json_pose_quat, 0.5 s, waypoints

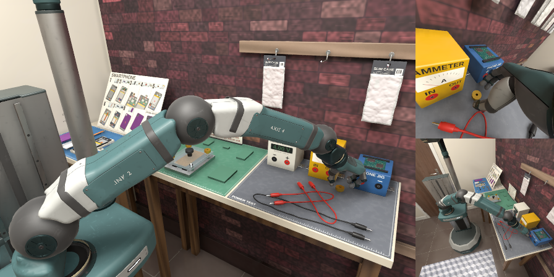R 465 664 38, -18 29 -94, 85 53 0, 39, tips 15 20 124, 24 74 125, 6 74 126. Base. Camera 556 -136 533, -54 73 -42, 81 58 -4
{"arm": {"position": [0.465, 0.664, 0.038], "rotation": [0.154, -0.480, -0.860, -0.084], "gripper": 0.039, "thumb": [0.015, 0.020, 0.124], "index": [0.024, 0.074, 0.125], "middle": [0.006, 0.074, 0.126]}, "base": [0.000, 0.000, 0.000]}

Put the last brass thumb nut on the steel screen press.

{"arm": {"position": [0.456, 0.667, 0.017], "rotation": [0.124, -0.443, -0.886, -0.063], "gripper": 0.030, "thumb": [0.015, 0.025, 0.124], "index": [0.024, 0.069, 0.125], "middle": [0.006, 0.069, 0.126]}}
